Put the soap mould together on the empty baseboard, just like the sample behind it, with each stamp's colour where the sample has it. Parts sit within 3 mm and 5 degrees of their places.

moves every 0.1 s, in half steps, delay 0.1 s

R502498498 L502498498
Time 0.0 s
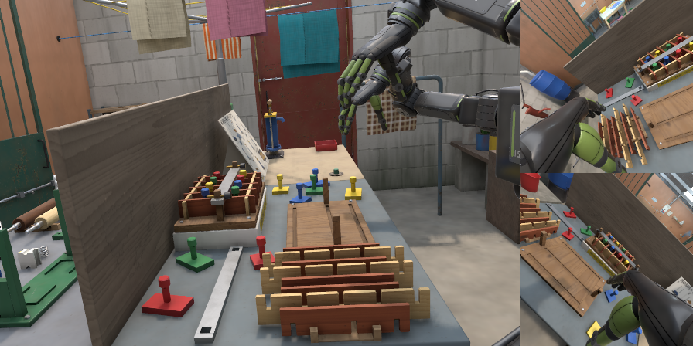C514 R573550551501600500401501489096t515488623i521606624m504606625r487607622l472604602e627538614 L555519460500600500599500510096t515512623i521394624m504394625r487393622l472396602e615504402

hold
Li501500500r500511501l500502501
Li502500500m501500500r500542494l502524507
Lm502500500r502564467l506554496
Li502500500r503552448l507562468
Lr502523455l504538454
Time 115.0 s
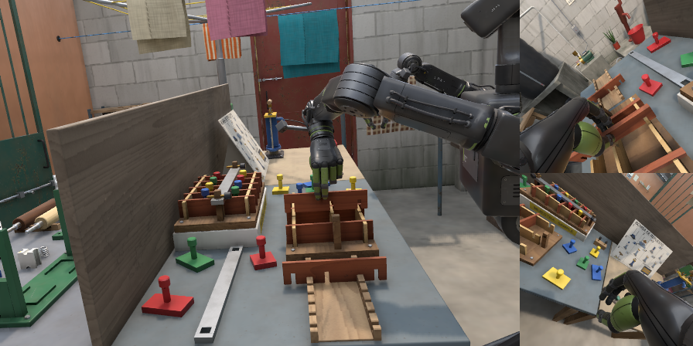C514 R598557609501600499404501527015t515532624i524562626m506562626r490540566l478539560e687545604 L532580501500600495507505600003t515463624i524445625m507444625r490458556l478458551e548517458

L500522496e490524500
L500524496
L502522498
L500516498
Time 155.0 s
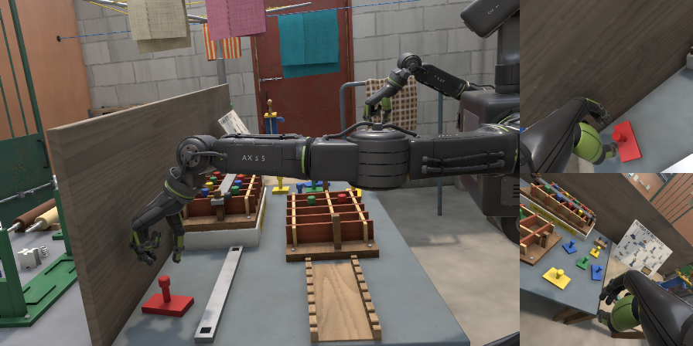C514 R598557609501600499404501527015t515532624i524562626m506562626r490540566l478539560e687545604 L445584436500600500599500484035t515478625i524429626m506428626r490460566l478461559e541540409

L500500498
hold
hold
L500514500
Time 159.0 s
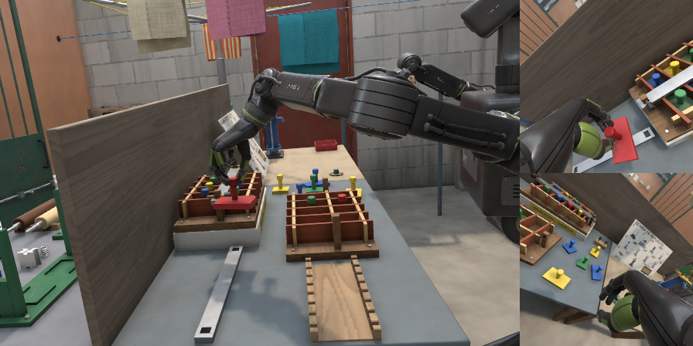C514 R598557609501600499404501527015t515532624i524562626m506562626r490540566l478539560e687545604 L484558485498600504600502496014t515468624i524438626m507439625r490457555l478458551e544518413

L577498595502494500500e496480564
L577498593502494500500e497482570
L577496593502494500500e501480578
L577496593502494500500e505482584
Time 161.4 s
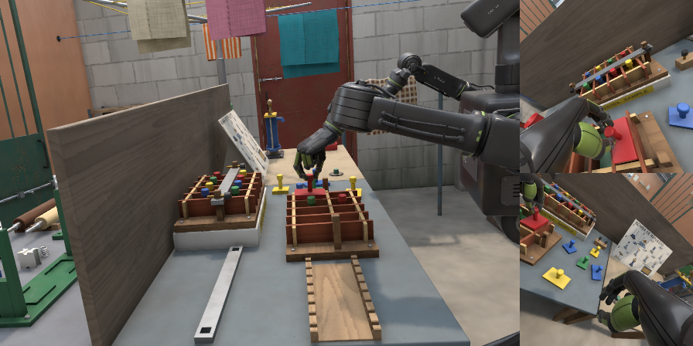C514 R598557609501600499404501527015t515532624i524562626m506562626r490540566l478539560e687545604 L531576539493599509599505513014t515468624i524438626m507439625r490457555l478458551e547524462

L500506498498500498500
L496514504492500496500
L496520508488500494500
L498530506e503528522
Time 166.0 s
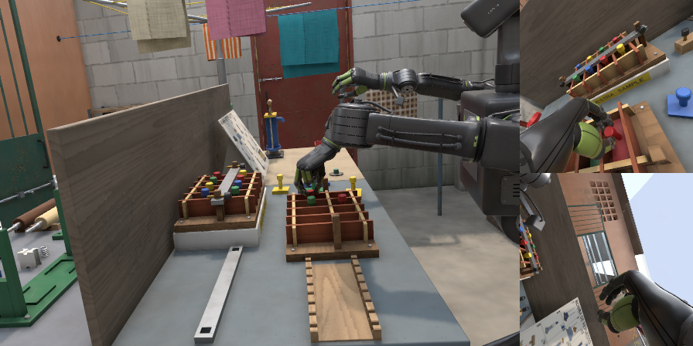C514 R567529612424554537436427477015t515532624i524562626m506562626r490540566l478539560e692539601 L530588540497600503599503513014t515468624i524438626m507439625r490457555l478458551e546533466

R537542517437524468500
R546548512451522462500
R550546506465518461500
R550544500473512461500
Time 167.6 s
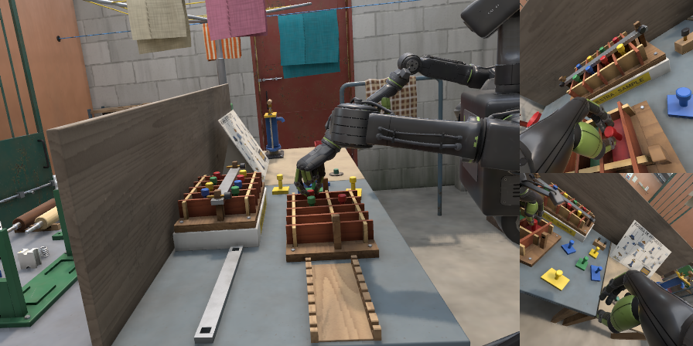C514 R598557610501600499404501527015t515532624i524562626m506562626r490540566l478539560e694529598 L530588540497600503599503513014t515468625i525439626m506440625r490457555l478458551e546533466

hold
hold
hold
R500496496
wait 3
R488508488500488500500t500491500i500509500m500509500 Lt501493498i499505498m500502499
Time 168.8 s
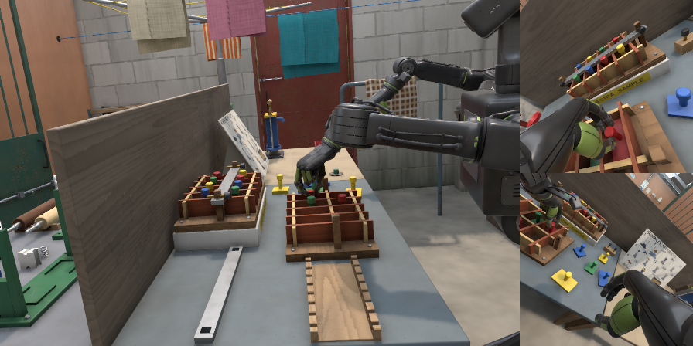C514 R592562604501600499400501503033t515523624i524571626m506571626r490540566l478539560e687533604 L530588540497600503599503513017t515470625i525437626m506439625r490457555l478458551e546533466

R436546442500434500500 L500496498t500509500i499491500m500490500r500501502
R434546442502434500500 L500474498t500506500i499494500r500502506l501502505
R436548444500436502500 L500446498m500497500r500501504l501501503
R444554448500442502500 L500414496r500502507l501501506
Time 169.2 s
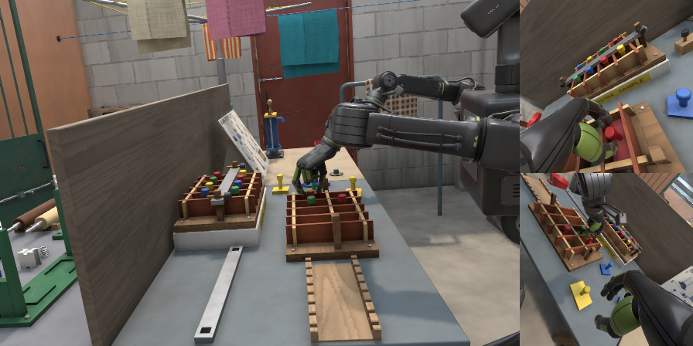C514 R578572592501600499411500455034t515523624i524571626m506572626r490540566l478539560e668541613 L530584541497600503599503513034t515478625i524428626m506429625r490458559l478460554e547531465

R454558456500450502500 L502390492r500501505
R471554471500468502500 L503380474r500501505l500501504e515422481
R489542486500486502500 L506388450m501500500r500500502e516408459
R500520494 L509412416t500499500e507416426
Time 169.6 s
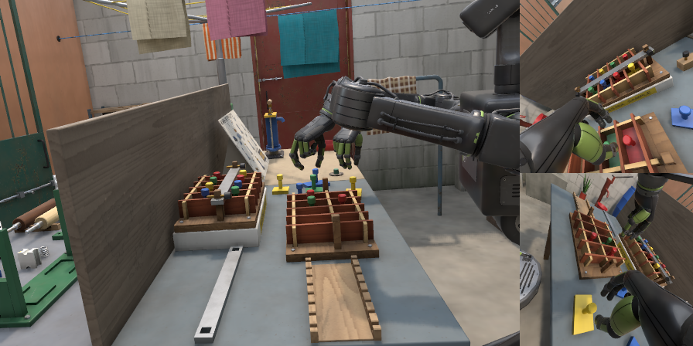C514 R569585584500600498429499430034t515523624i524571626m506572626r490540566l478539560e657547615 L530561537496600503599503513035t515478625i524428626m506429625r490460566l478461559e549515460

R502504498 L508440390498500498500i499501500e498438400
L507470374e498452386
R500498498 L509492370498502498500e498472380
L511498370e498492376
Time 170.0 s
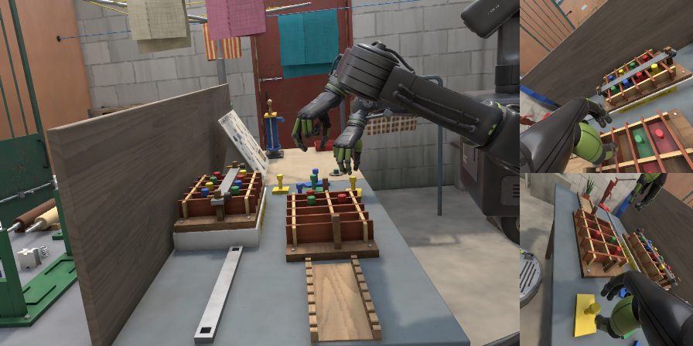C514 R569587584500600499429499429034t515523624i524571626m506572626r490540566l478539560e657547615 L532551513497600503599503513033t515478625i523429626m507429625r490460566l478461559e549504435

L511500370e502506376
L509498368498500498500e513512374
L509500368e523520373
L511500368498502498500e533528373
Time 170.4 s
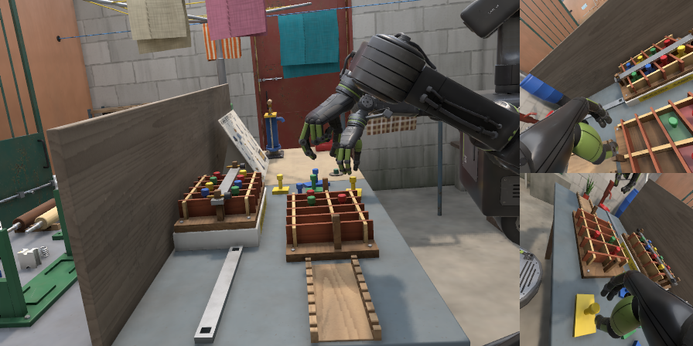C514 R569587584500600498429499429034t515523624i524571626m506572626r490540566l478539560e657547615 L533550485497600502599503512033t515477625i523429626m507429625r490460566l478461559e551507407

L511500370498502498500
L509500370
L509500370498500498500
L511498370498502498500
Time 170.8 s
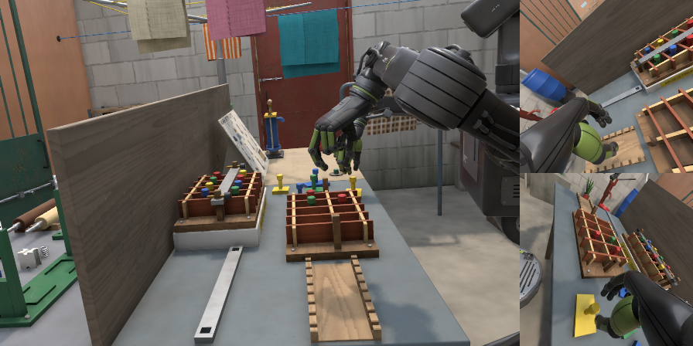C514 R569587584500600498429499429034t515523624i524571626m506572626r490540566l478539560e657547615 L536551454498600502599502511033t515477625i523429626m507429625r490460566l478461559e563517380

L511498370
L509498372
L509500372498500498500
L509500372498502498500
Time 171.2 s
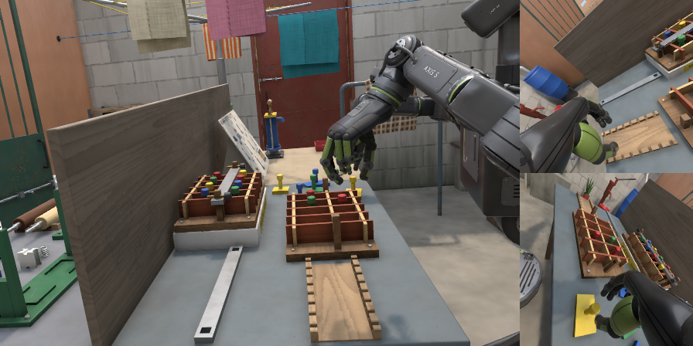C514 R569587584500600498429499429034t515523624i524571626m506572626r490540566l478539560e657547615 L537550429498600502600502510033t515477625i523429626m507429625r490460566l478461559e583534360

L509500372
L508506380498500498500
L508512394498500498500
L505520422e554550492
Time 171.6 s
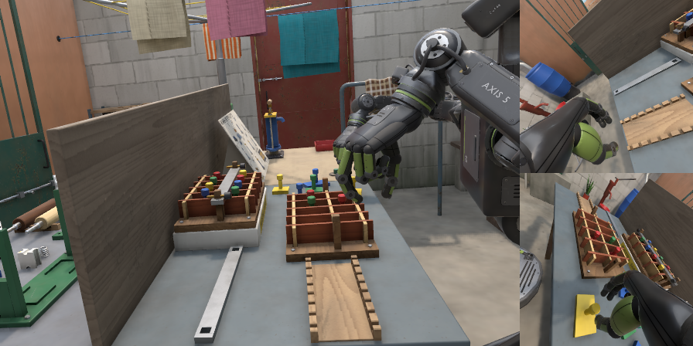C514 R569586583500600499429499429034t515523624i524571626m506572626r490540566l478539560e657547615 L539551402500600501600500509033t515477625i523429626m507429625r490460566l478461559e602549353

L502524454
L499516480
hold
hold
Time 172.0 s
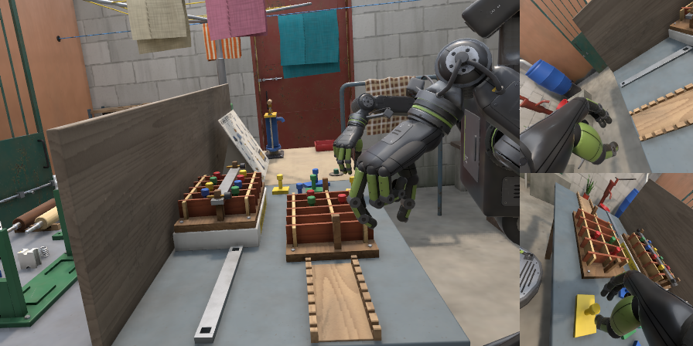C514 R569586583500600499429499429034t515523624i524571626m506572626r490540566l478539560e657547615 L540555393500600501600500509033t515477625i523429626m507429625r490460566l478461559e607554352

hold
hold
hold
R498500502 L498500504
hold
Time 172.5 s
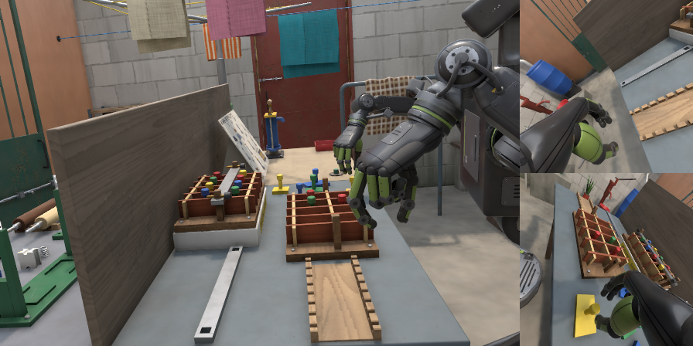C514 R569586584500600499429499429034t515523624i524571626m506572626r490540566l478539560e657547615 L540555393500600501600500509033t515477625i523429626m507429625r490460566l478461559e607554352

hold
R500500502
hold
R500502500
R500516498500502496500
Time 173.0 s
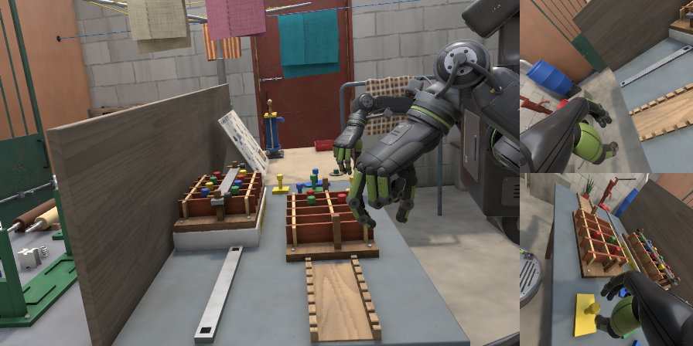C514 R569587584500600499429499429034t515523624i524571626m506572626r490540566l478539560e657547615 L540555394500600501600500509033t515477625i523429626m507429625r490460566l478461559e607554352

R502530498500502494500
R500532498
R500526498
R500516500
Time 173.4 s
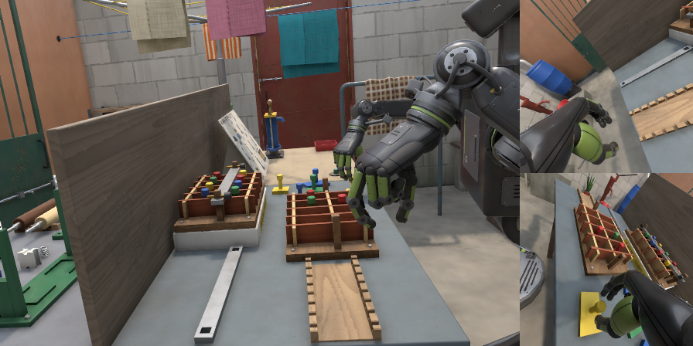C514 R570594583502600499429501430034t515523624i524571626m506572626r490540566l478539560e657548615 L540555394500600501600500509033t515477625i523429626m507429625r490460566l478461559e607554352

hold
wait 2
Rt500506500i500494500m500494500
hold
Ri500494500m500494500
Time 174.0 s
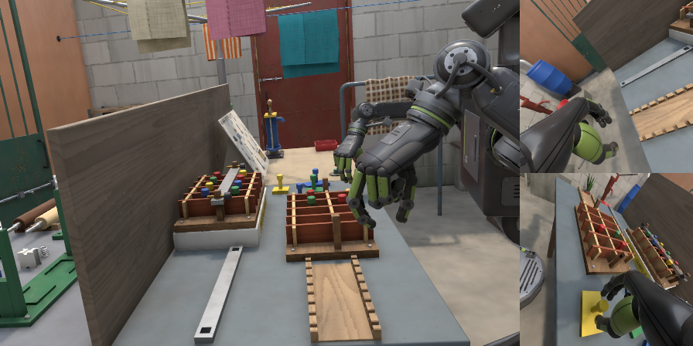C514 R570594583502600499429501430029t515525624i524568626m506569626r490540566l478539560e657548615 L540555394500600501600500509033t515477625i523429626m507429625r490460566l478461559e607554352

Rt500505500i500494500m500494500
Rt500504500i500494500m500494500
Rt500504500i500494500m500494500
Rt500499500i500498500m500494500
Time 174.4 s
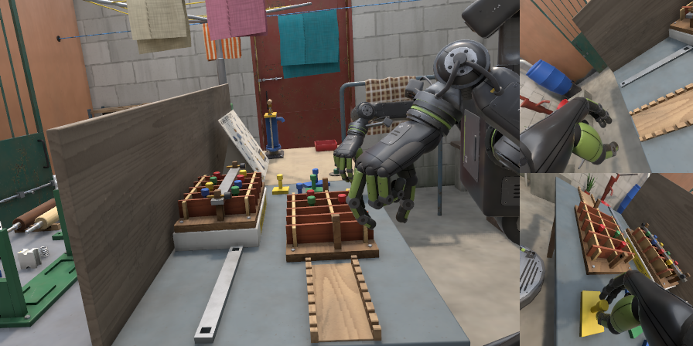C514 R570594583502600499429501430017t515530625i524562626m506562626r490540566l478539560e657548615 L540555394500600501600500509033t515477625i523429626m507429625r490460566l478461559e607554352

Rt500504499i499497499m500498499
Rt501509498i499495498m500498498r500500498l501500499
Rt501512497m500498498r500500497l501500497
Rt501510497
Rt501510497i499494498m500496498r500500497
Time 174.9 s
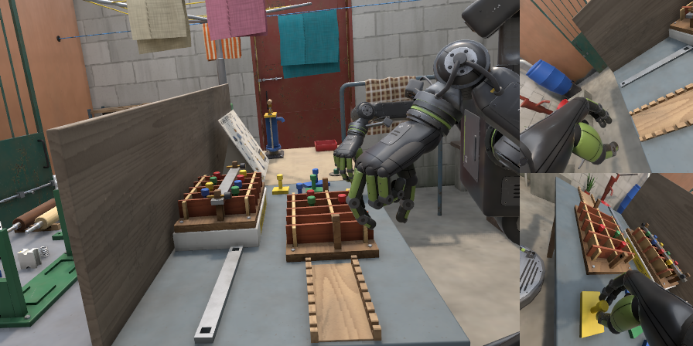C514 R570594583502600499429501430015t515531624i524561626m506560626r490540564l479539557e657548615 L540555394500600501600500509033t515477625i523429626m507429625r490460566l478461559e607554352

R500486500r500500497l501500498
R500464500l501500498
R498434498r500500497l500500498
R496406494500504500500t501511497m500495498l500500498
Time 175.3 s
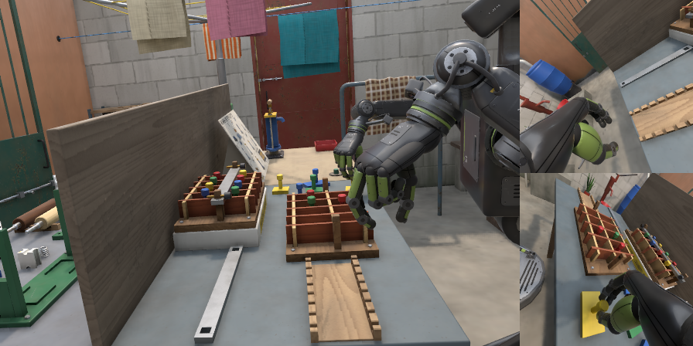C514 R570589583502600499429501430015t515530624i524561626m506560625r490540561l479540555e657548615 L540555394500600501600500509033t515477625i523429626m507429625r490460566l478461559e607554352

R487394480500510498500t501512497i499493498r500501497l500500498
R476396457500522498500t501513497r500501497l500501498
R460418435500536498500l500501498e426498503
R447450412500546498500r500501498
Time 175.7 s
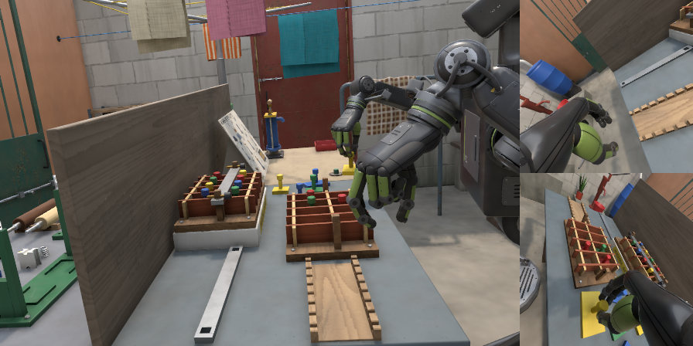C514 R566567577503600499421501439015t515531624i524561626m506560625r490541558l479540553e645548616 L540555394500600501600500509033t515477625i523429626m507429625r490460566l478461559e607553352

R440476400498554498500t502512497l500501499
R436492394498558498500
R436498394498558498500r499501499l500501499
R438500394498558498500
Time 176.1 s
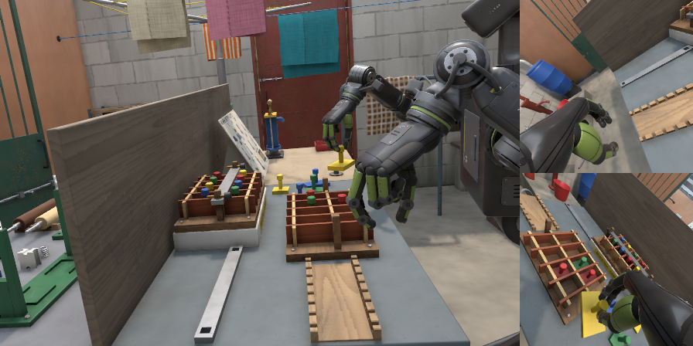C514 R553563555504600498403504475015t515531625i524561626m506560625r490542556l478541551e618547611 L540556394500600501600500509033t515477625i523429626m507429625r490460566l478461559e607553352

R438498396498558498500
R438498396498558498500
R440500394498558498500e386448400
R440502394498558500500e408418393
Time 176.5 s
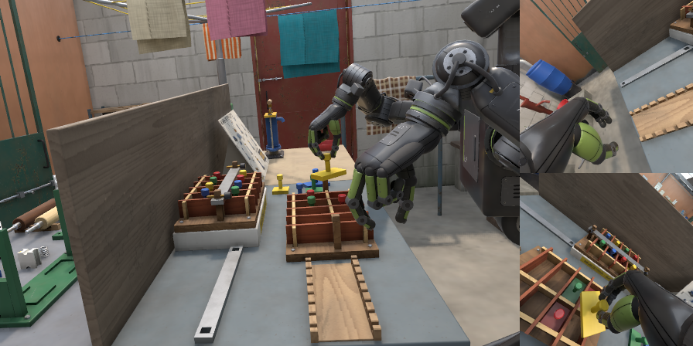C514 R539563532505600495402506518015t515531625i524561626m506560625r490542556l478542551e590539592 L539556393500600501600500509033t515477625i523429626m507429625r490460566l478461559e607553352

R443512404498554500500e430416393
R453530418498546500500e448438400
R466542443498534500500e463472423
R483544471498518500500t503513496i498492498r500501500e479502461
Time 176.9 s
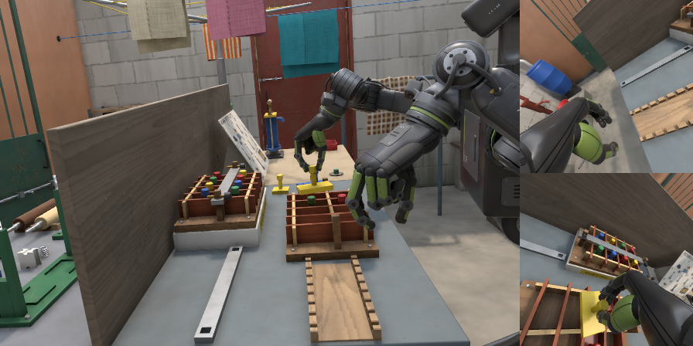C514 R527568512504600494415507553015t515531625i524561626m506560625r490542556l478542551e577526571 L539556393500600501600500509033t515477625i523429626m507429625r490460566l478461559e607553352

R494534492498508500500e491510486
R500516500e496508496
hold
hold
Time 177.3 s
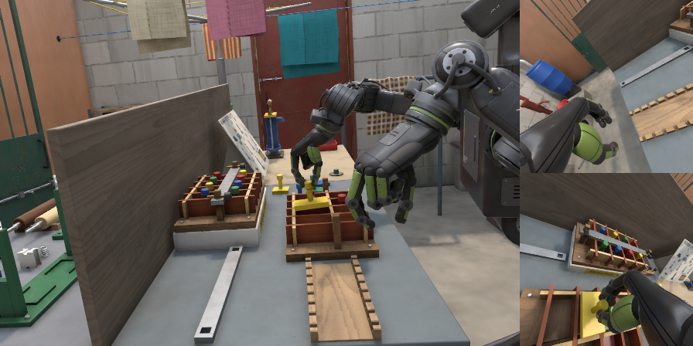C514 R526574509504600493419507558015t516531624i524561626m506560625r490543556l478542551e576528569 L539556394500600501600500509033t515477625i523429626m507429625r490460566l478461559e606553352

hold
R502498502
hold
R504498504
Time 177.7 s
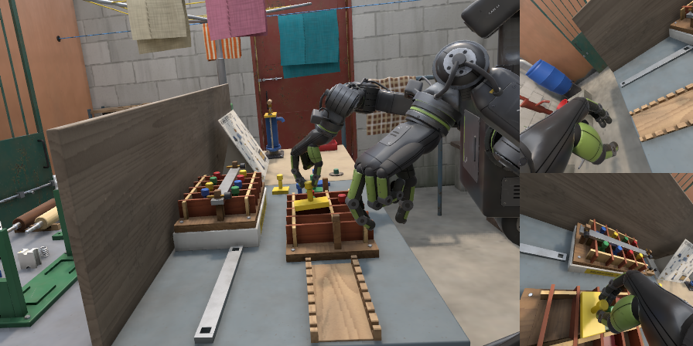C514 R526574509504600493418507557015t516531624i524561626m506560625r490543556l478542551e576528569 L539556393500600501600500509033t515477625i523429626m507429625r490460566l478461559e607553352

hold
hold
hold
R506504502496502504500
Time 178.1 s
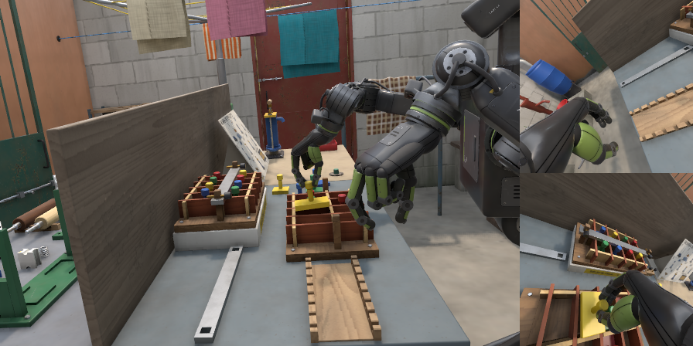C514 R526574509504600492418507557015t516531624i524561626m506560625r490543556l478542551e576528570 L539556393500600501600500509033t515477625i523429626m507429625r490460566l478461559e607553352

R510512504494504506500
R508514504496504506500
R504512502498502502500
R500506504
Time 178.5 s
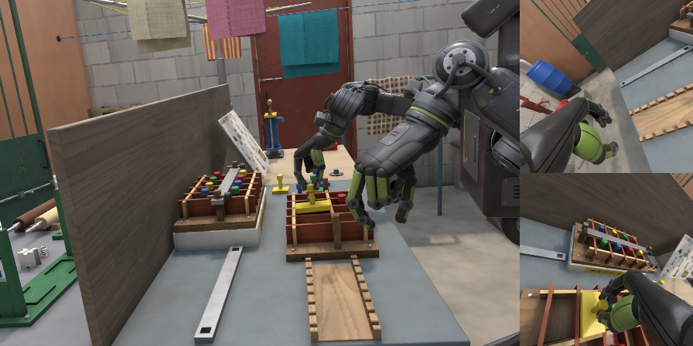C514 R527577510500599489420506559015t516531624i524561626m506560625r490543556l478542551e577530572 L539556393500600501600500509033t515477625i523429626m507429625r490460566l478461559e607553352

R496502508
R498502506
R502506502502500502500
R506514496508500504500
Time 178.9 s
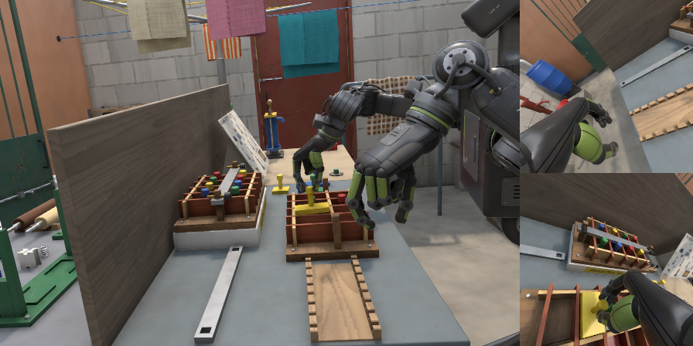C514 R526578510500599490420506559015t516531624i524561626m506560625r490543556l478542551e577531572 L539556393500600501600500509033t515477625i523429626m507429625r490460566l478461559e607553352

R506522492512500504500
R504530494508500504500
R502534498
R502532502
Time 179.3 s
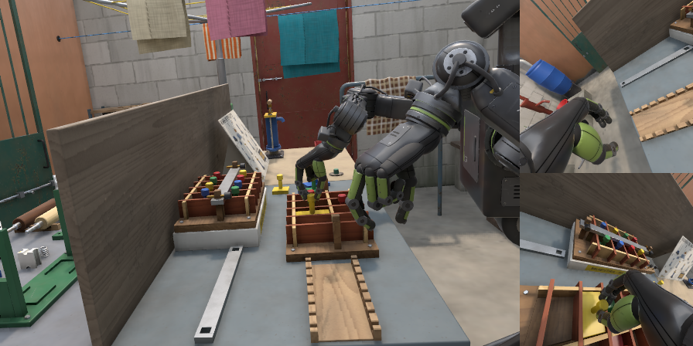C514 R527585509497600495420500559015t516531624i524561626m506560625r490543556l478542551e575534570 L539556393500600501600500509033t515477625i523429626m507429625r490460566l478461559e607553352

R502526502
R502518502
R502510500t501512496
hold
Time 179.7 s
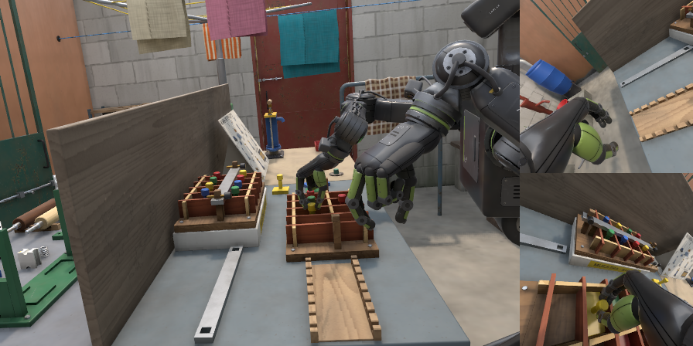C514 R527589509497600495420500559015t516531624i524561626m506560625r490543556l478542551e575536570 L539556393500600501600500509033t515477625i523429626m507429625r490460566l478461559e607553352

hold
R502500502t501509498i499494498m500496499
Rt500503500i500498500m500499500
Rt500499500i500501500m500501500
Rt500497500i500504500m500503500
Rt500495500i500505500m500505500
Rt500490500i500512499m500512500r500498504l500498504
Rt500494500i499508499m500509500r500499504l500499503
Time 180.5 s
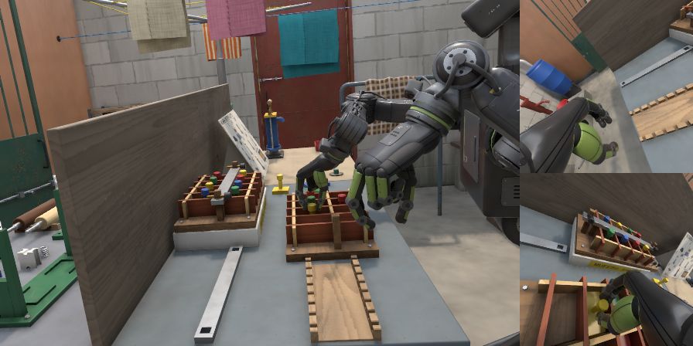C514 R527589509497600495420501559023t515527625i524565626m506564626r490543556l478542551e575536570 L539556393500600501600500509033t515477625i523429626m507429625r490460566l478461559e607553352

Rt500497500m500505500r500498507l501498506
Rr500500504
R500498502i500499500r500500503l500500503
Rr500500502l500500502
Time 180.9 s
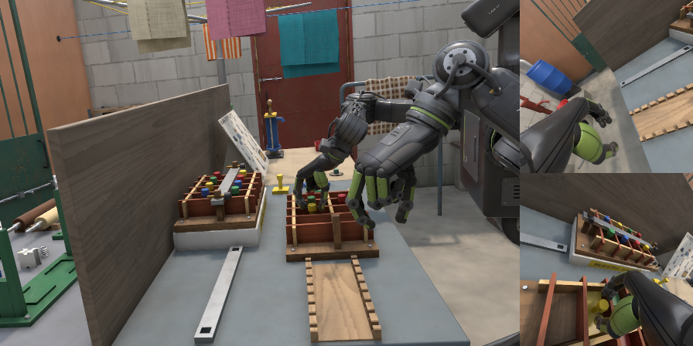C514 R527589509497600495420501559035t515522625i523572625m506571626r490541563l479539557e575536570 L539556393500600501600500509033t515477625i523429626m507429625r490460566l478461559e607553352

Rr500500502
hold
Rr500500502l501500501
R502494502r500499501
R502476506500498500500r500499501e504478502
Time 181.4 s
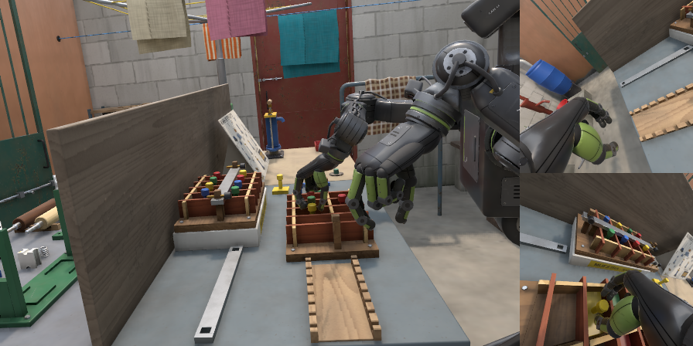C514 R527589509497600495420501559034t515522625i523571625m506571626r490541565l479539559e575536570 L539556393500600501600500509033t515477625i523429626m507429625r490460566l478461559e607553352

R501456518500492500500l500500501e513470518
R500458556500476500500e536480559
R499470594502458500500e564496602
R498484620502448498500e588508619
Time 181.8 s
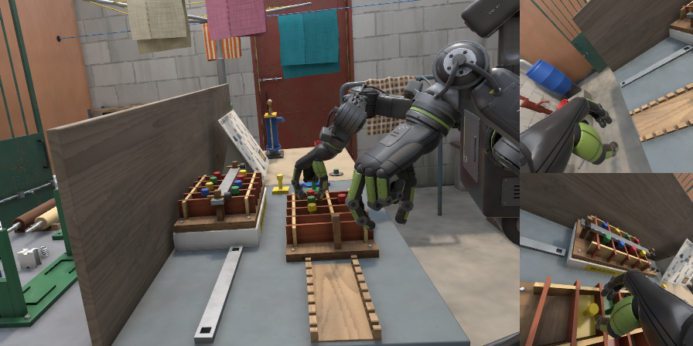C514 R527582517498600496413500549034t515522625i524571625m506571626r490540566l479539560e583532582 L539556393500600501600500509033t515477625i523429626m507429625r490460566l478461559e607553352

R497494628502444498500e602514614
R497498628502442500500
R497498626502442500500
R498498624502444500500
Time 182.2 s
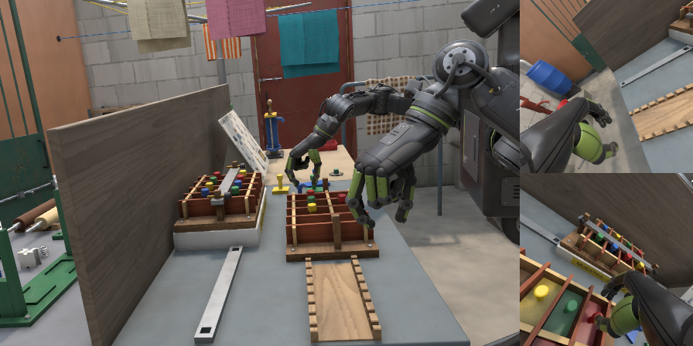C514 R526581545500600496400501508034t515522625i524571625m506571626r490540566l479539560e605536604 L539556394500600501600500509033t515477625i523429626m507429625r490460566l478461559e607554352

R498500624504444502500
R498504620504446502500
R498512610502452502500
R499524578502464502500
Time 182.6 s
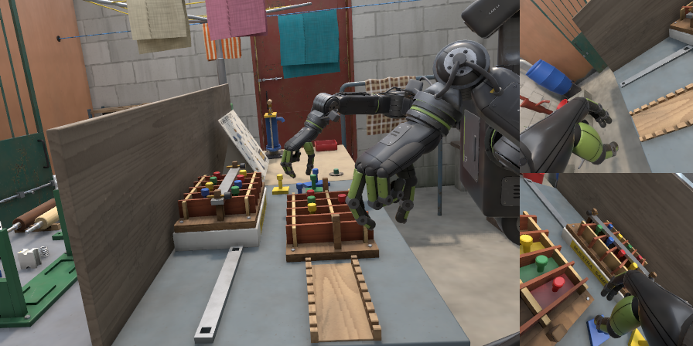C514 R525582571501600498405500469034t515522625i524571625m506571626r490540566l479539560e617542610 L540556393500600501600500509033t515477625i523429626m507429625r490460566l478461559e607554352

R500530544502478500500e506510502
R501520520502490500500
R500506506
hold
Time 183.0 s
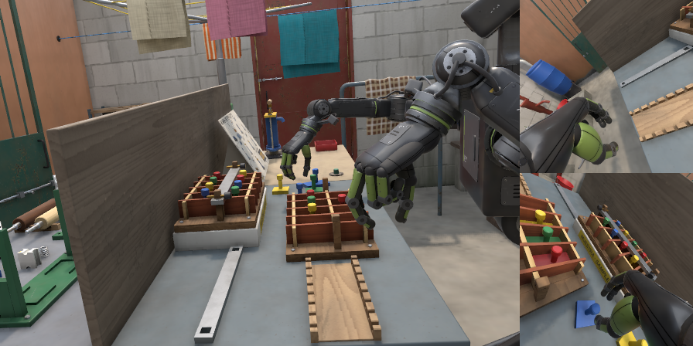C514 R525587579500600499410500456034t515522625i524571625m506571626r490540566l479539560e619543611 L539556394500600501600500509033t515477625i523429626m507429625r490460566l478461559e607553352

hold
hold
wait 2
R500498498
hold
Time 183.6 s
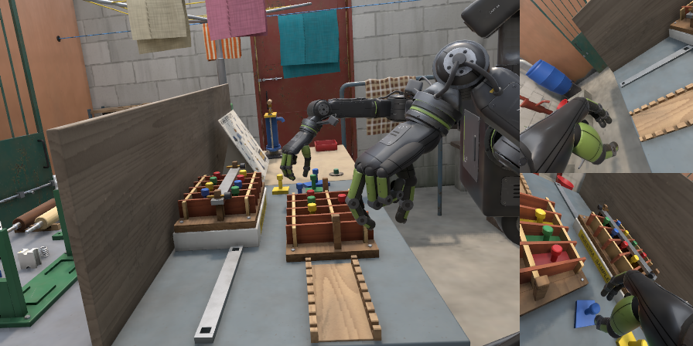C514 R525587579500600499410500456034t515522625i524571625m506571626r490540566l479539560e618543611 L539556393500600501600500509033t515477625i523429626m507429625r490460566l478461559e607553352

hold
hold
R502516500500500498500
R502530500
